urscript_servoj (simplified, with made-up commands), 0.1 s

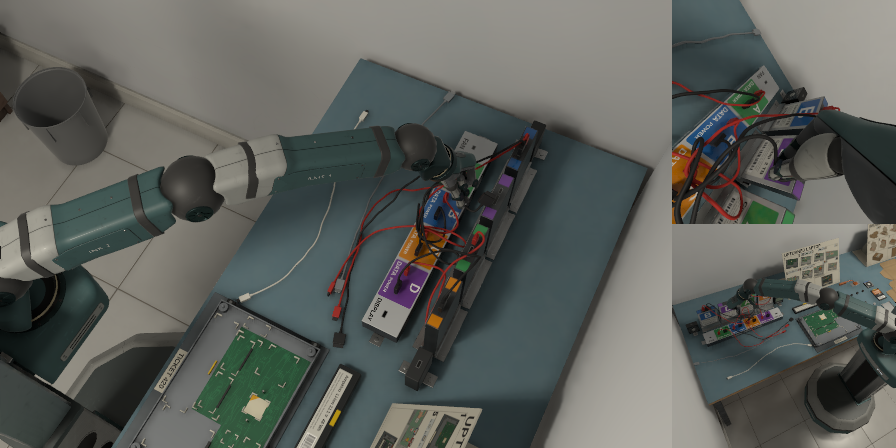R joints 44 73 34 41 -44, 615 -551 154, -24 -34 -91, 97 -16 -20, 0, tips 16 42 126, 16 57 127, 7 45 63. Torso joints 686. Base. Camera -45 -765 1431, 35 28 -89, 50 -87 -7
servoj([0.7656, 1.2667, 0.5897, 0.7198, -0.7658])
rq_move(255)
set_thumb([0.016, 0.042, 0.126])
set_index([0.016, 0.057, 0.127])
set_middle([0.007, 0.045, 0.063])
set_torso([0.686])
set_base([0.000, 0.000, 0.0000])

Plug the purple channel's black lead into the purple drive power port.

servoj([0.7620, 1.2722, 0.5828, 0.7380, -0.7445])
set_thumb([0.018, 0.069, 0.115])
set_index([0.020, 0.031, 0.116])
set_middle([0.007, 0.044, 0.063])
